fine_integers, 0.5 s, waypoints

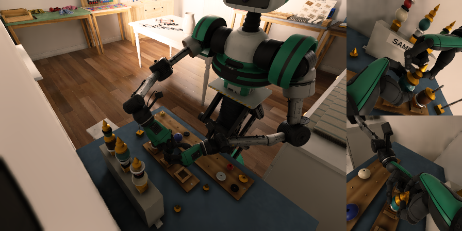R 495 16 132, -26 2 -96, -4 100 4, 10, tips 17 28 106, 18 63 107, 6 43 73, -10 40 65, -22 39 58. L 496 19 95, 31 -89 -33, -94 -33 1, 38, tips 15 -16 124, 23 -70 126, 6 -69 125, -10 -43 56, -22 -42 51. Base. Camera 797 381 702, -50 -56 -66, -75 66 1
49519,1562,13209,610,-28750,-439,1046,1729,2789,10583,1799,6346,10726,649,4324,7289,-1014,4045,6496,-2152,3918,5816,49606,1910,9513,17400,-12234,12202,3813,1484,-1646,12429,2329,-6987,12562,599,-6931,12510,-979,-4299,5597,-2180,-4167,5092,0,0,0

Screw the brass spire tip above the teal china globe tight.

49487,1512,13204,-12703,-26190,-2034,0,1851,4018,10185,2013,5054,10226,651,4329,6711,-1005,4036,5927,-2086,3941,5398,49591,1909,9544,17443,-12144,12353,2338,1800,-4840,11641,2111,-5193,12055,581,-5544,11972,-990,-4322,5591,-2111,-4087,5158,15,3,-3
